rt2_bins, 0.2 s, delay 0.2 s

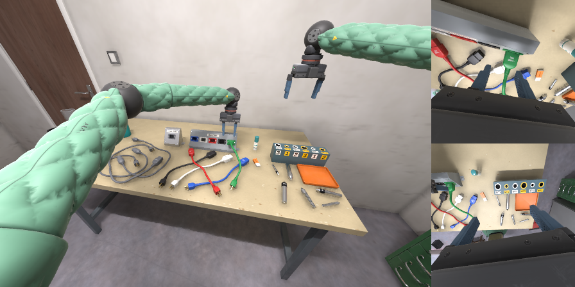R 800 -365 372, 0 0 -100, 0 -100 0, 110. L 884 -70 133, -22 4 -97, -15 -99 -1, 52. Camera 155 -5 542, 84 1 -55, 1 -100 0

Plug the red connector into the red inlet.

0 128 128 128 128 128 128 0 118 160 122 128 111 142 135
